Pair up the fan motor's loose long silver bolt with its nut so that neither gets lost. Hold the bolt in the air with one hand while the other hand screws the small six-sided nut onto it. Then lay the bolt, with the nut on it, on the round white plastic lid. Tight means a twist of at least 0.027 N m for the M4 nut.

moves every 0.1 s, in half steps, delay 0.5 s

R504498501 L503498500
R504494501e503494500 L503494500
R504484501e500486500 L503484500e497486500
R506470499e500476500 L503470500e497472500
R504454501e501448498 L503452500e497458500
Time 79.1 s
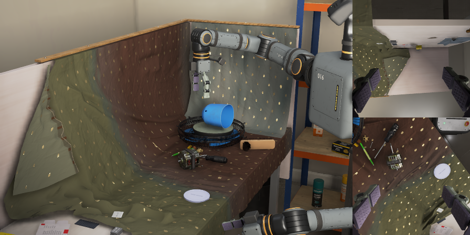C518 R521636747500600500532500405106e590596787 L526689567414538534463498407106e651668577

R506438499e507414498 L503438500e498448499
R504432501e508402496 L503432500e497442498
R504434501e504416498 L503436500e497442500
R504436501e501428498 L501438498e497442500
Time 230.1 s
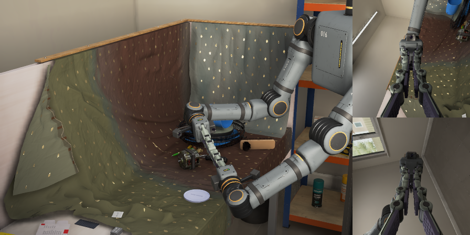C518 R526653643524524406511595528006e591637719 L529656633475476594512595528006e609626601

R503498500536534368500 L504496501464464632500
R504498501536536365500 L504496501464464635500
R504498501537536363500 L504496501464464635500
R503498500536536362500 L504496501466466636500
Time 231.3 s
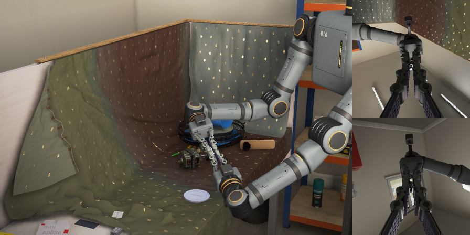C518 R526653643524525406591460512006e591637719 L528656633475475594404494473006e608626601

R502498501536536365500 L504496501463464637500
R503498500537536363500 L504496501463464637500
R503498500537536363500 L504496501463464637500
R503498500536538362500 L504496501463466637500
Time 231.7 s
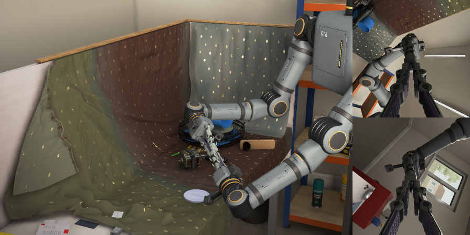C518 R526653642525525406536408485006e590637719 L528656633475475594444425465006e608626601

R503498500534538364500 L503496500463466637500
R502498501534538364500 L504496501464466638500
R502498501536536365500 L504496501466464636500
R502500501537536363500 L504498501466464636500
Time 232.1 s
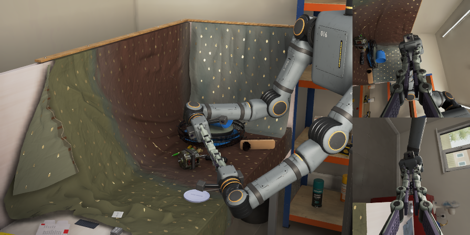C518 R526653643525525407459415466006e590637719 L528656633475475594519404480006e608626601

R503500500537536363500 L504498501464464638500
R503498500536536362500 L503496500464464638500
R503498500534536364500 L503496500464464638500
R503498500534536364500 L503496500464464638500
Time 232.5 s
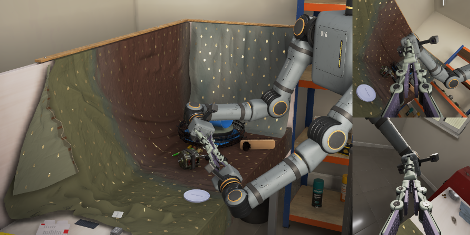C518 R526653642524524406407477470006e591637719 L528656633476476594583444507006e607625601

R503498500534534371500 L504496501466464629500
R503498500526526406500 L504496501476474594500
R504498501514514447510 L504496501486486553500
R503498500506506479507
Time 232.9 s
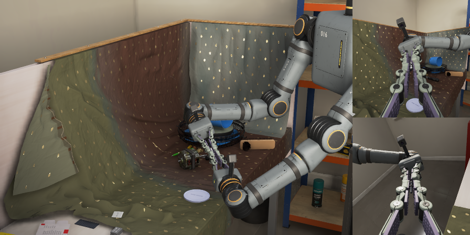C518 R526653642524524406416553492006e591637719 L528656633476476594593520529006e607625600

R502498501
hold
hold
hold
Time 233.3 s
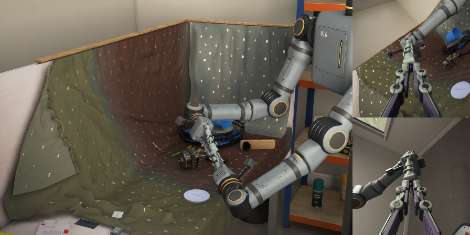C518 R526653642524525406460591514006e591637719 L529656633476476594560572534006e608626601

hold
hold
R503498500489488542500 L504496501511510458500
R503498500478478585500 L504496501523522413500
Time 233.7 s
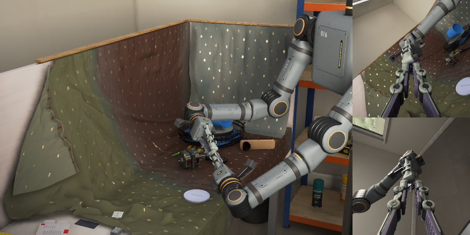C518 R526653642524525406463592515013e591637719 L528656633476476594558574534006e608625601

R503498500468468620500 L504496501532530380500
R503498500465464633500 L503496500535534369500
R503498500464464635500 L504496501536536365500
R503498500464464638500 L504496501536536365500
R502498501464464638500 L504496501536536362500
R502498501464464638500 L504496501536536365500
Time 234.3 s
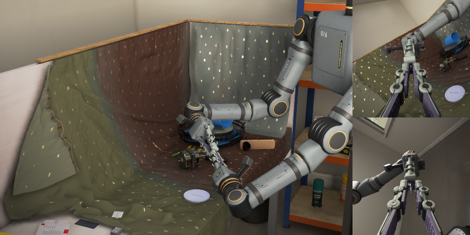C518 R526653642524525406432573502013e591637719 L528656633476476594583544533006e608626601

R502498501466462636500 L504496501537536363500
R503498500466462636500 L504496501536536365500
R503498500466464636500 L504496501536536362500
R503498500463464637500 L504496501534536364500
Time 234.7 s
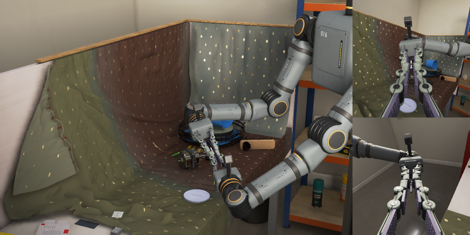C518 R526653642524525406403504476013e591637719 L528656633476476594593468516006e608626601

R504498501463464637500 L504496501537536363500
R504498501464464638500 L504496501537536363500
R502498501464464638500 L504496501537536363500
R502498501466464636500 L504496501536536365500
